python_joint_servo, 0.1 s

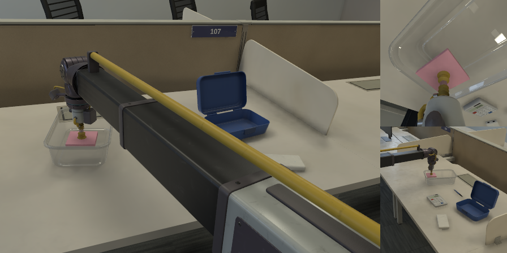R joints 34 88 254 235 0 -88 -40, 853 -541 73, -1 0 -100, 10 -99 0, 0. Torso joints 549. Camera 292 134 544, 31 -84 -44, -92 -37 7
arm.servo_j([0.592, 1.537, 0.254, 0.235, -0.002, -1.544, -0.695])
arm.gripper.move(0.000)
torso.move(0.549)

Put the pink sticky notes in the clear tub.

arm.servo_j([0.588, 1.495, 0.258, 0.239, -0.001, -1.499, -0.689])
